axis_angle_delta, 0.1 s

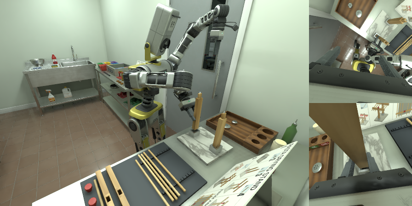R 382 -34 146, 74 -31 -60, -39 -92 0, 33. L 380 136 501, 0 0 -100, 0 -100 0, 110. Base. Camera 604 -780 602, -52 73 -44, 81 58 0

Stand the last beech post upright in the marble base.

right position: 0.0 0.0 -0.1; rotation: 0.80 0.43 -0.41 0.3; gripper: 0.0
left position: 0.0 0.0 0.0
